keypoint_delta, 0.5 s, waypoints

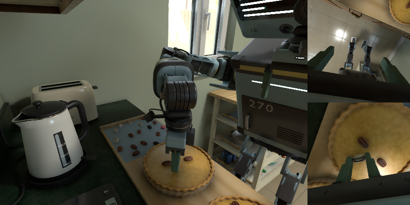R 60 348 398, 0 100 2, 22 -2 97, 30. L 351 162 416, 0 100 0, -63 0 78, 110. Base. Camera 413, 0 37 93, 100 1 0

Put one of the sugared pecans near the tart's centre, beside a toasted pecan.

R503509500506499528493500470 L500500500 B500500500
